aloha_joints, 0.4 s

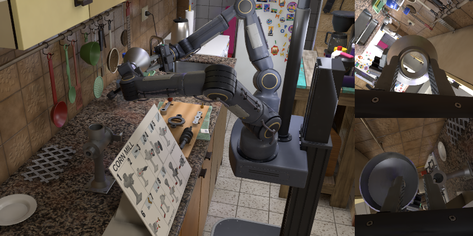R joints -12 25 -2 105 101 38 -38, 560 14 307, 55 82 -16, -20 -6 -98, 28. L joints 45 34 48 85 47 57 15, 575 160 337, 37 -92 -8, 49 12 86, 40. Torso joints 551. Base. Camera 68 1459 853, 21 -86 -46, -97 -25 3
[0.792, 0.601, 0.834, 1.484, 0.825, 0.989, 0.265, 0.37, -0.210, 0.442, -0.028, 1.835, 1.754, 0.667, -0.665, 0.25, 0.551, 0.000, 0.000, 0.000]

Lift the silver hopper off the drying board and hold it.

[0.791, 0.602, 0.836, 1.489, 0.829, 0.985, 0.261, 0.25, -0.208, 0.440, -0.028, 1.834, 1.747, 0.668, -0.656, 0.25, 0.551, 0.000, 0.000, 0.000]
